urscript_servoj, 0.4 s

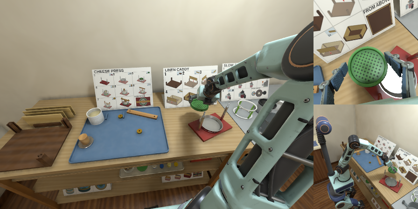R joints 60 22 42 116 143 -15 24, 569 -216 155, 56 -15 -81, -27 -96 -1, 104. Torso joints 285. Base. Head -7 40. Camera 5 125 632, 77 -9 -64, -12 -99 0
servoj([1.0559, 0.3803, 0.7414, 2.0173, 2.4935, -0.2584, 0.4251])
rq_move(62)
set_torso([0.285])
set_base([0.000, 0.000, 0.0000])
set_head([-0.1212, 0.6901])

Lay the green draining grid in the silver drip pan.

servoj([1.5471, 0.7089, 1.1560, 1.9620, 2.4167, -0.3760, -0.0697])
rq_move(71)
